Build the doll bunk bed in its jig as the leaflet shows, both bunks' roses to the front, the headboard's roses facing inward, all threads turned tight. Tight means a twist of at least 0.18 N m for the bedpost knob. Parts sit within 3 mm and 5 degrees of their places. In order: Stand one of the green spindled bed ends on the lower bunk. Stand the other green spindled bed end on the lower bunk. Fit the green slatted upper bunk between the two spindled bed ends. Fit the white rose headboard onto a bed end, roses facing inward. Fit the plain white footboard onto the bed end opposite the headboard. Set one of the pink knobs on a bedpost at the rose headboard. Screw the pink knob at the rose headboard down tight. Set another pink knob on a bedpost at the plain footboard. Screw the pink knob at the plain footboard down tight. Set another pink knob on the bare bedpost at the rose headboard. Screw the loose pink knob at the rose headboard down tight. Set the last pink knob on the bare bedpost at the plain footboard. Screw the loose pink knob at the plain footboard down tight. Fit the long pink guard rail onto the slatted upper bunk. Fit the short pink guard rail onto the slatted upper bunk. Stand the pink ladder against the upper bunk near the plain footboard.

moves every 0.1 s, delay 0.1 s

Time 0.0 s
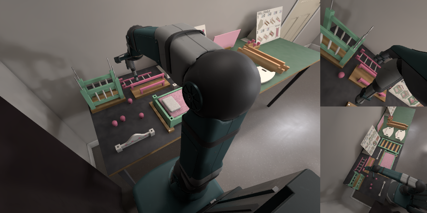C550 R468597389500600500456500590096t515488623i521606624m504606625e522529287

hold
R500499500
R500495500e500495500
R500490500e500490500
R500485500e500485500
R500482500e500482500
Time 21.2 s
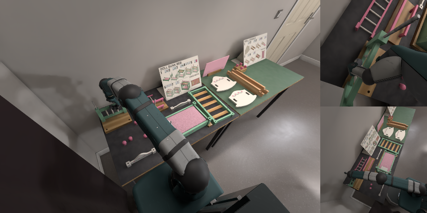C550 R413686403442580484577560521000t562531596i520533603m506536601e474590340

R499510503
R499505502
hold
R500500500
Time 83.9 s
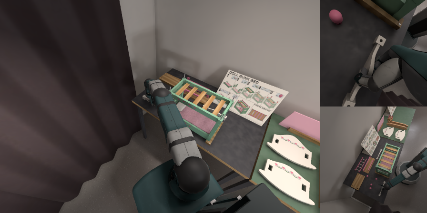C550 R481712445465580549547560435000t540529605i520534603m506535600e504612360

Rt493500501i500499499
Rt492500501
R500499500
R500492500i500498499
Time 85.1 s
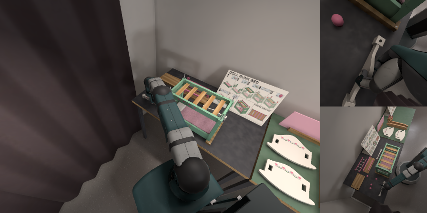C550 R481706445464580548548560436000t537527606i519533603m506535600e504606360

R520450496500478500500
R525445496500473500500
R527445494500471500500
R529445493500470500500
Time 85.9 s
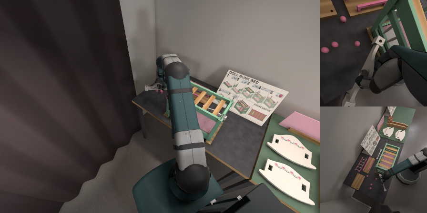C550 R500664439441580513578561485000t537527606i519533603m506535600e518571351

R533449490500469499500
R534451490500470499500
R536453490500472499500
R538457491500474499500
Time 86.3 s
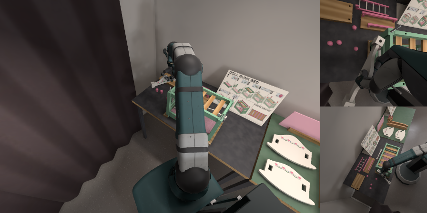C550 R514642434442580487577560521000t537527606i519533603m506535600e525561345

R539463491499477499500
R536475493498483500500
R531488494498489500500
R521501497498494500500
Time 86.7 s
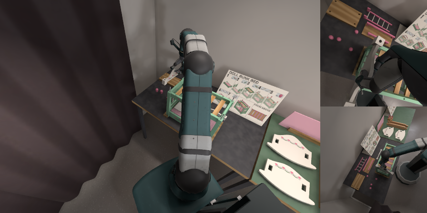C550 R530627429449580469567559544000t537527606i519532603m506535600e532558342

R512508498499497500500
R504508499
hold
R500500500
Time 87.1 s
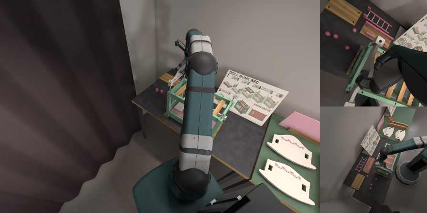C550 R536629428451580464564560547000t537527606i519532603m506535600e534559342

hold
hold
R501502500
R501504501501499500500
R501504501
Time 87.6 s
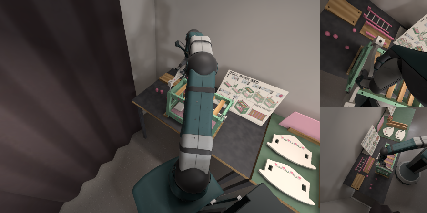C550 R537629428451580464564560547000t537527606i519532603m506535600e535559342

R500504500
R500504499
R500503500
R500503500
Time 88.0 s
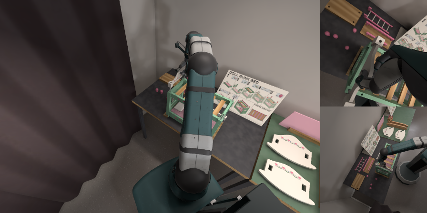C550 R537631428452580465564560548000t537527606i519532603m506535600e535559342

R500503500
R500503500
R500503500
hold
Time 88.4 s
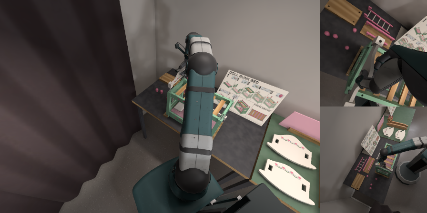C550 R537632428452580465564560548000t537527606i519532603m506535600e535559343

hold
hold
R498507500
R497515501
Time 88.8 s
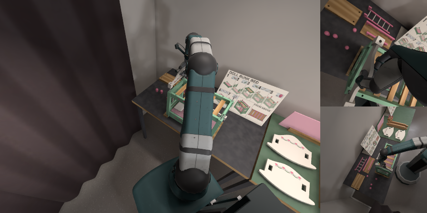C550 R537633428452580465564560548000t537527606i519532603m506535600e535559343

R497518501
R499516501
R500513500
R500510500
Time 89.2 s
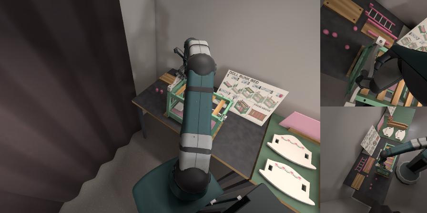C550 R536640429452580464564560548000t537527606i519532603m506535600e534561344

R500507500
R500505500
hold
hold
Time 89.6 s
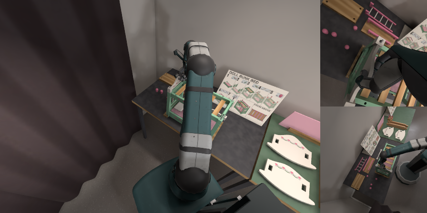C550 R536643429452580465564560548000t537527606i519532603m506535600e534561345

hold
Rt505501498i501502500
Ri501503500
Rt505501498i501504500
Rt505501498i500503501
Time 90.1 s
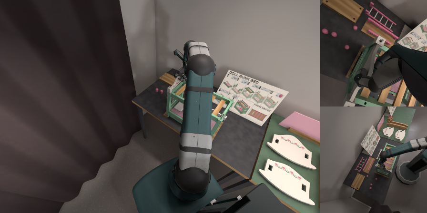C550 R536643429452580465564560548000t542527605i520534602m506535600e534561345

Rt505501498i499501501
Rt505501498i499497500
Rt505501498i498496499
Rt505501498i499496499
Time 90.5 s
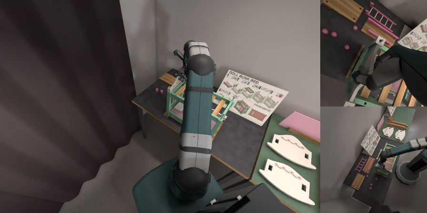C550 R536643429452580465564560548000t548528602i519534603m506535600e534561345

Rt506501498i500496499
Rt506501498
Rt505501497i501499499
Rt505501497i501503500
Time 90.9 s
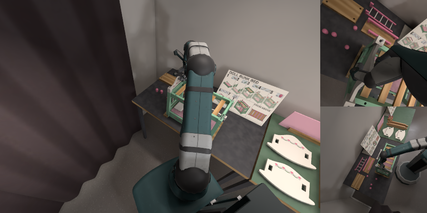C550 R536643429452580465564560548000t556529600i519530602m506535600e535561345

R500498500t505501497i501504501
R503487497500498500500t505500498i501504501
R507477494500495500500i500505502
R511476490500486500500t501500499i500502500
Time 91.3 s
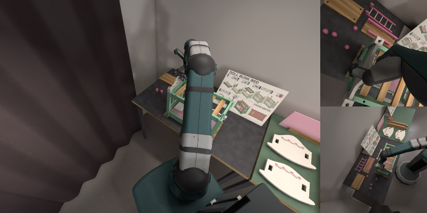C550 R537640428452580464563560549000t562530596i520534603m506535600e535561344

R513483487500478500500i499499500
R515490486499471500500
R516495486499469500500i500498500
R514498489500473500500
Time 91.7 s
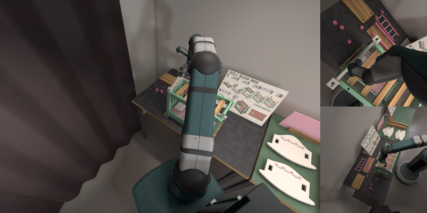C550 R543633422467580450543560567000t562530595i519534603m506535600e536557341

R510499492500481500500
R504500496500490500500
R501500499
hold
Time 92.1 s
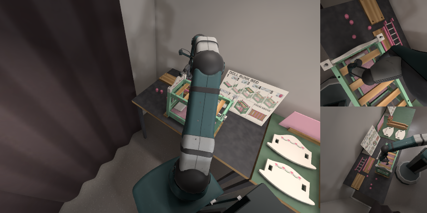C550 R547633419480580444527560576000t562530595i520534603m506535600e538556339

hold
B501500499
B507500491
B518500476
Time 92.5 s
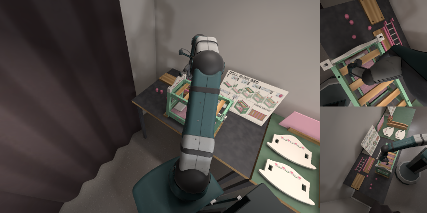C550 R547633419480580444527560576000t562530595i520534603m506535600e537556339

R500501501 B531499459
R501502503 B542498445
B549497435
B553497430
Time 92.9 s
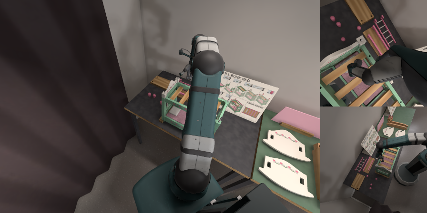C550 R547633419480580444527560576000t562530595i520534603m506535600e537556337

R501500499 B554496429
B552497433
B545497442
R500499500 B535498455
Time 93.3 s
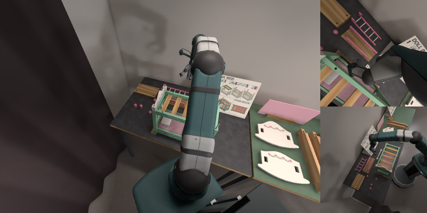C550 R547633418480580444527560576000t562530595i520534603m506535600e538556337

B523499470
R500499498 B510500489
R498499498
hold
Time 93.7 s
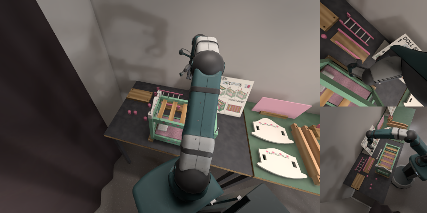C550 R547633419480580444527560575000t562530595i520534603m506535600e538556339

hold
hold
hold
hold
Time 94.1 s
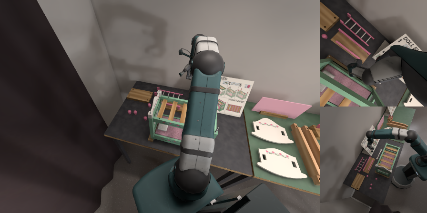C550 R547633419480580444527560576000t562530595i520534603m506535600e538556339

R506514497499491500500
R512530494499482500500
R519545492498473501500
R523552491498468501500
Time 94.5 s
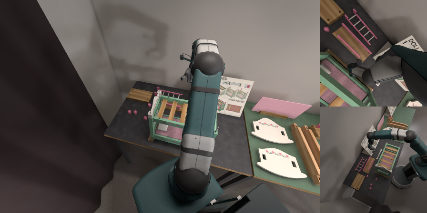C550 R550641417490580440513561578000t562530595i520534603m506535600e539557340

R526558491498465501500
R527558491498464502500
R527559491498463502500
R526560492499464502500
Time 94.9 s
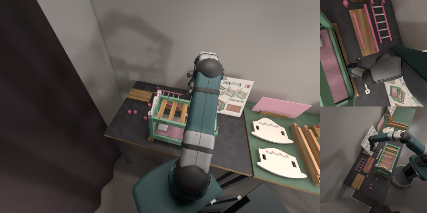C550 R562665413519577440473563572000t562530595i520534603m506535600e543566347

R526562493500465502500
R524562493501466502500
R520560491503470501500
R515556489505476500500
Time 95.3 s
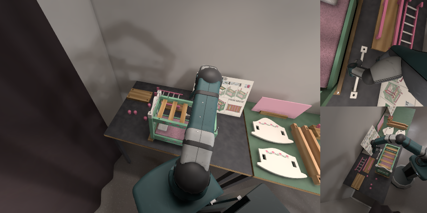C550 R574691410543578455440562550000t562530595i520534603m506535600e549579352

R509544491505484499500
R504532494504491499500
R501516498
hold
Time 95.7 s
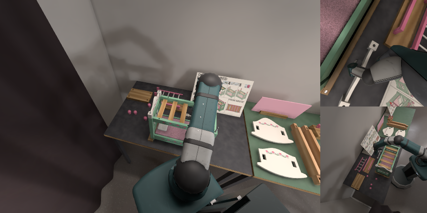C550 R578708408552580469431560540000t562530595i520534603m506535600e552587355

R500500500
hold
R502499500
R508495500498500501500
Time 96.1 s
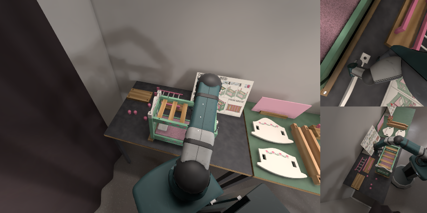C550 R578708408552580470431560540000t562530595i520534603m506535600e552588355

R516492498497499501500
R526497496496498502500
R531504494495498502500
R526511495496499502500
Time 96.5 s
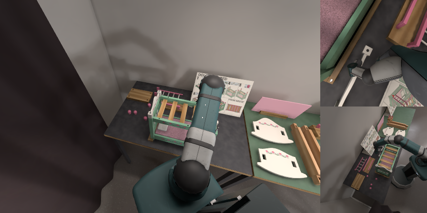C550 R586707407551579467429561536000t562530595i520534603m506535600e556589354

R515514496
R506510498499500500500
hold
R500500501500500500500
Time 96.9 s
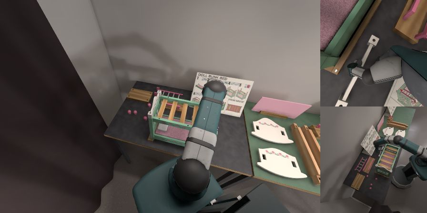C550 R592711405550579465428561534000t562530595i520534603m506535600e560596354

hold
R499501499
R498508492
R497515487
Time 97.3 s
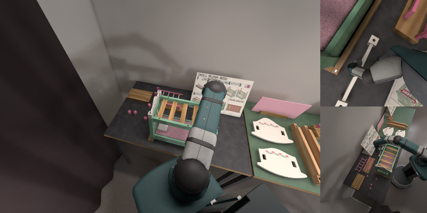C550 R591712405550579465428561534000t562530595i520534603m506535600e560596354

R497517489
R498515495
R499510499
hold
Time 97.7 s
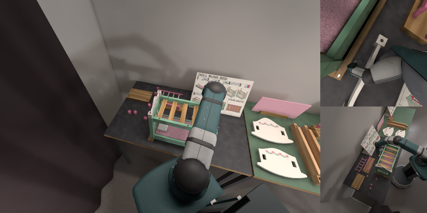C550 R590718401550579465428561534000t562530595i520534603m506535600e561598354

hold
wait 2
Rt495499503
hold
Rt495499503
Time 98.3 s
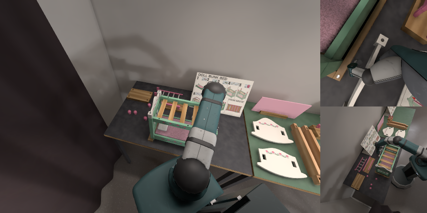C550 R590718401550579465428561534000t561530596i520534603m506535600e561599354

Rt495500503
Rt495500503
Rt495500502
Rt495500502
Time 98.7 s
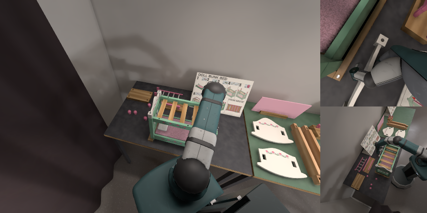C550 R590718401550579465428561534000t554529601i520534603m506535600e561599354

Rt494500502
Rt494500502
Rt494499502
Rt494499502
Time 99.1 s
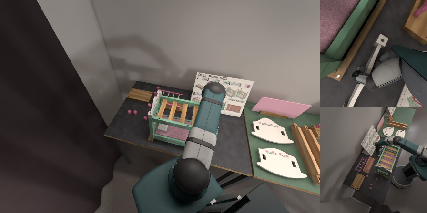C550 R590718401550579465428561534000t547529603i520534603m506535600e561599354

Rt494500501
Rt494500501
R500498500t494500501
R500492500t494500501i499499499
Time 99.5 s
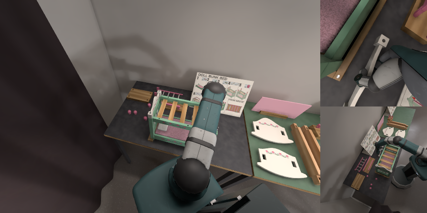C550 R590718401550579465428561534000t540528605i520534603m506535600e561599354

R500487499t494501501
R500489499t494501501i499497498
Rt493501500i499497497
Ri500496496
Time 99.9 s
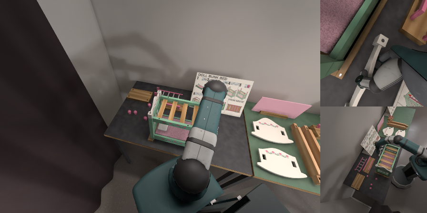C550 R590714401550579465428561534000t537527606i519534603m506535600e560595354

hold
hold
hold
R502486502498502501500
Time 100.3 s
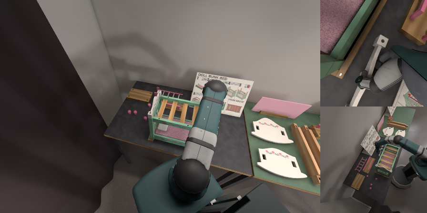C550 R590714401550579465428561534000t537526606i519532602m506535600e560595354

R504470503497505501500
R507455503496510501500
R509447501495516500500
R510441498494520500500
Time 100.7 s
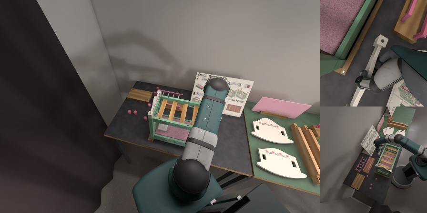C550 R592704402546578458430561537000t537526606i519532602m506535600e561591352

R511439495495522499500
R512439492495523499500
R512440490496523498500
R512441488497524498500
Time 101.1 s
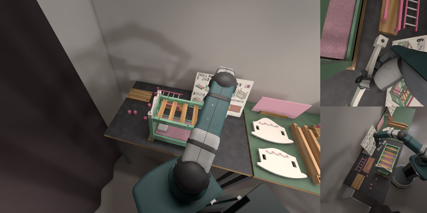C550 R596679399532574441444565552000t537526606i519532601m506535600e562580347

R511440485497524497500
R509442480498524497500
R507444476499525496500
R504449472500525496500
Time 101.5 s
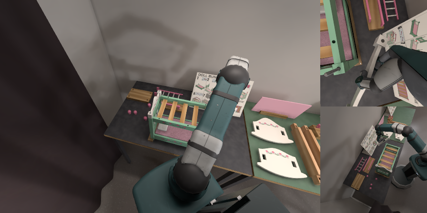C550 R600654392512571431468569565000t537526606i519531601m506535600e563567339

R499454468501525495500
R492464464503526494500
R484473462504528494500
R478483459505529494500
